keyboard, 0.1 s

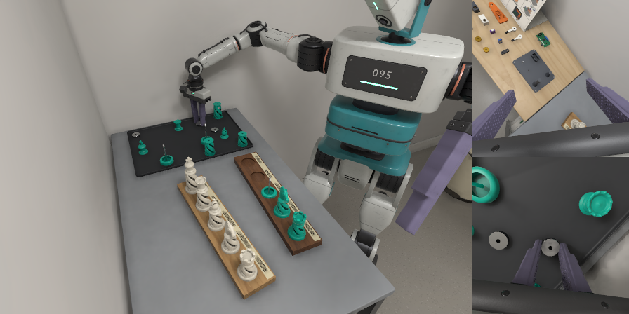R -179 684 1141, 0 100 0, -79 0 61, 31. L 256 286 199, -42 82 -38, -91 -40 14, 128. Camera 1506, -1 62 79, 100 1 0

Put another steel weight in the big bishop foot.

R> d1 r2 s2 x31
